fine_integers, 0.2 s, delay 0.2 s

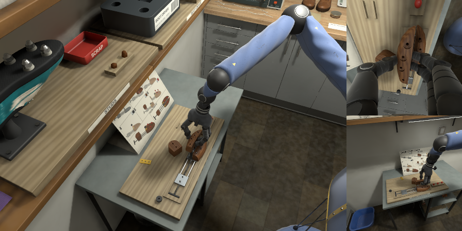R 795 -80 116, 12 17 -98, -99 3 -12, 27, tips 0 -25 176, 15 25 178, -15 25 178. Base. Camera 536 659 1150, 29 -60 -74, -91 -41 -3
79472,-7962,11600,-20560,20948,514,2743,0,-2497,17607,1517,2535,17762,-1517,2457,17794,0,0,0

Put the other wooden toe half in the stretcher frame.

79529,-7977,10693,-20555,20944,520,1285,0,-806,16927,1517,1214,17379,-1517,1042,17307,-8,7,2
